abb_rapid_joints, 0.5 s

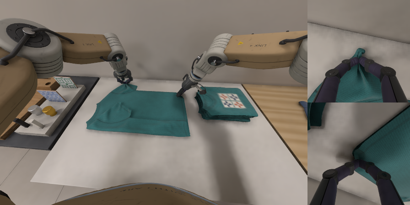R joints 111 9 -125 69 -45 23 22, 547 -109 19, 19 26 -95, -73 68 4, 0, tips 0 -6 145, 0 4 147. L joints 107 6 -127 57 -57 3 -109, 630 232 22, 46 15 -88, 27 -96 -2, 0, tips 0 9 147, 0 -6 147. Torso joints 380. Base. Head 5 49. Camera 114 6 445, 64 5 -76, 8 -100 0
T_ROB_R: MoveAbsJ [111.0,8.9,-124.8,69.0,-45.4,23.3,22.4], vmax, fine, tool0;
T_ROB_R: g_MoveTo 0.0;
T_ROB_R: Set_thumb [0.0,-5.5,145.4];
T_ROB_R: Set_index [0.0,4.0,147.2];
T_ROB_L: MoveAbsJ [107.4,6.2,-127.0,57.1,-57.3,2.5,-108.9], vmax, fine, tool0;
T_ROB_L: g_MoveTo 0.0;
T_ROB_L: Set_thumb [0.0,8.7,146.7];
T_ROB_L: Set_index [0.0,-6.4,147.4];
Set_torso [380.1];
Set_base [0.0,0.0,0.0];
Set_head [4.7,49.4];

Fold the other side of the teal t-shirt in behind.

T_ROB_R: MoveAbsJ [113.6,9.5,-125.3,71.4,-45.2,24.3,18.3], vmax, fine, tool0;
T_ROB_R: g_MoveTo 0.6;
T_ROB_R: Set_thumb [0.0,19.8,129.7];
T_ROB_R: Set_index [0.0,-34.0,119.2];
T_ROB_L: MoveAbsJ [112.7,10.6,-124.4,65.7,-59.3,2.2,-108.2], vmax, fine, tool0;
T_ROB_L: Set_thumb [0.0,-20.2,129.7];
T_ROB_L: Set_index [0.0,33.4,119.4];
Set_base [0.2,0.0,0.0];
